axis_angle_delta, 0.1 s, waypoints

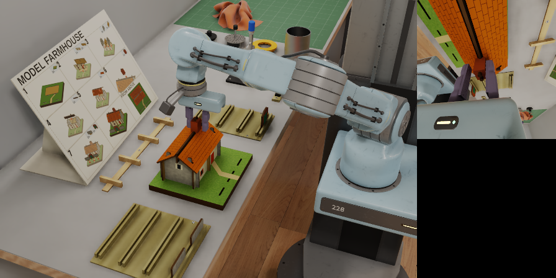R 255 -413 125, 2 0 -100, -1 -100 0, 28. Base. Camera 1222 25 838, -75 -31 -58, -38 93 0

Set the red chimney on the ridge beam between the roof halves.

position: 0.0 0.0 0.0; rotation: 0.11 -0.27 -0.96 0.3; gripper: 3.0
base: 0.1 0.0 0.0
